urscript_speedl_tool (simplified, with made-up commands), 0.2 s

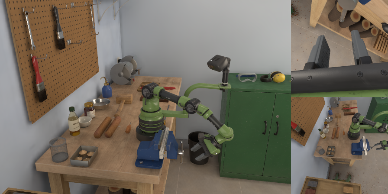R 231 734 1100, -74 67 12, -32 -50 81, 41. Camera 770, -1 37 93, 100 2 0

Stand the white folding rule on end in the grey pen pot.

speedl(in_tool([0.101, 0.001, -0.099, 0.18, -0.45, -0.55]), a=5)
rq_move(143)
